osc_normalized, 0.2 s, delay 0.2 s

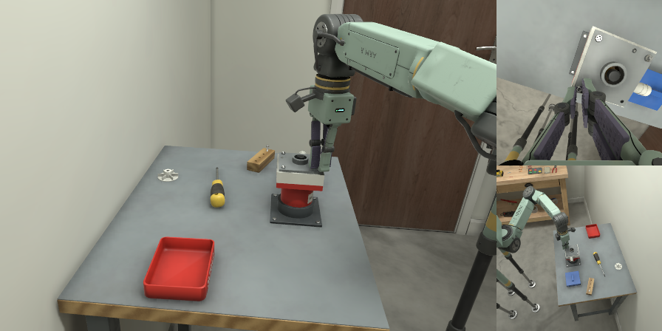R 574 -97 140, -1 1 -100, 17 -99 -1, 8. Base. Camera 804 616 473, -10 -90 -43, -99 9 4

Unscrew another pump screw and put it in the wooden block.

[0.010, -0.009, 0.000, -0.001, 0.008, 0.705, 0.91, 0.000, 0.000, 0.000]
